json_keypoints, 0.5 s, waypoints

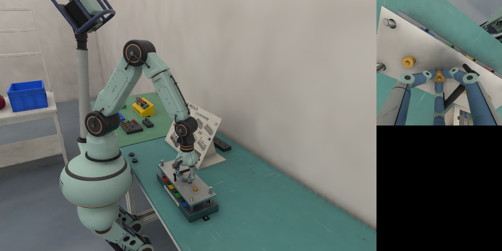R 244 -317 103, 0 -1 -100, 1 100 -1, 16, tips 0 -15 145, 14 8 145, -15 8 146. Base. Camera -199 -1156 765, 44 81 -39, 88 -48 -2
{"arm": {"points": [244.5, -316.7, 223.4, 244.3, -335.4, 103.5, 244.5, -299.2, 103.3], "thumb": [0.0, -15.3, 145.4], "index": [14.4, 7.5, 145.5], "middle": [-14.7, 8.0, 145.7]}, "base": [0.0, 0.0, 0.000]}

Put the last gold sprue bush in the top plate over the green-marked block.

{"arm": {"points": [244.6, -316.5, 221.6, 244.4, -338.3, 101.7, 244.7, -296.2, 101.5], "thumb": [0.0, -19.9, 145.7], "index": [17.9, 9.7, 145.6], "middle": [-17.8, 10.0, 145.7]}}
